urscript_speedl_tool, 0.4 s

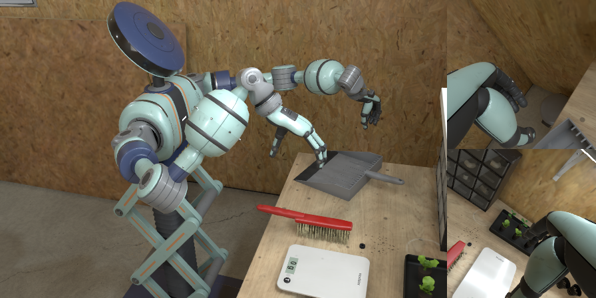R 129 566 904, 0 100 0, 94 0 -35, 96, tips 15 -12 123, 21 106 124, 4 106 125, -13 107 122. L 448 743 1368, 3 100 -5, -76 -1 -65, 32, tips 15 -23 124, 21 -70 126, 4 -70 125, -12 -71 122. Camera 1808, -4 51 86, 100 8 0

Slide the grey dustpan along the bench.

speedl(in_tool([0.000, 0.000, 0.000, 0.00, 0.00, 0.00]), a=5) # right
rq_move(0) # right
set_thumb([0.000, 0.000, 0.000]) # right
set_index([0.000, 0.000, 0.000]) # right
set_middle([0.000, 0.000, 0.000]) # right
set_ring([0.000, 0.000, 0.000]) # right
speedl(in_tool([0.034, -0.018, 0.099, 0.02, 0.01, -0.32]), a=5) # left
rq_move(170) # left
set_thumb([0.000, 0.000, 0.000]) # left
set_index([0.000, 0.000, 0.000]) # left
set_middle([0.000, 0.000, 0.000]) # left
set_ring([0.000, 0.000, 0.000]) # left
